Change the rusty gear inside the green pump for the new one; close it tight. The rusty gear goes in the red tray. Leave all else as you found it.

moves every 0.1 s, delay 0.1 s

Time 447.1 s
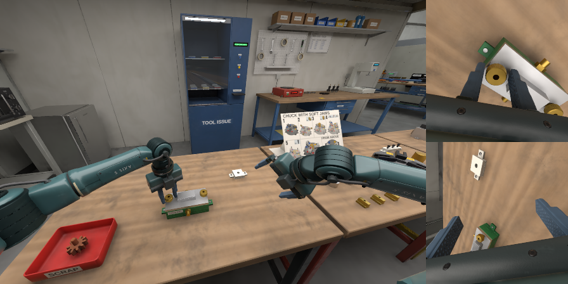C528 R550584342474577559562560449110e629546271 L460608344500600500573500569036e410556288

L500500499499445501500
L500500500499445501500
L500500501500445501500
L500500500500449500464
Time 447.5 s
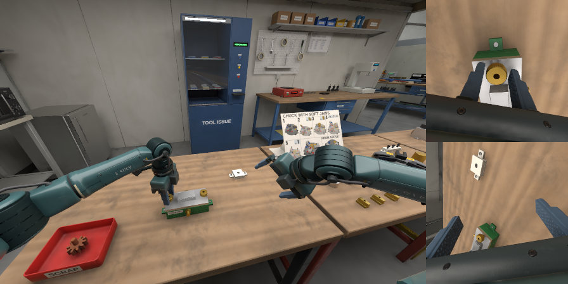C528 R550584342474577559562560449110e629546271 L460608344500600500499500600036e411558288

L500500500500466500500
L500500500500483500500
hold
L500500501500499500500
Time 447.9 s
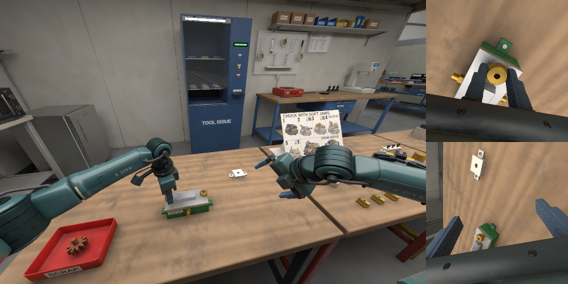C528 R550584342474577559562560449110e629546271 L460608344500600500449500586029e411560288

hold
hold
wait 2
L500500501500523500500
L500500501500546500500
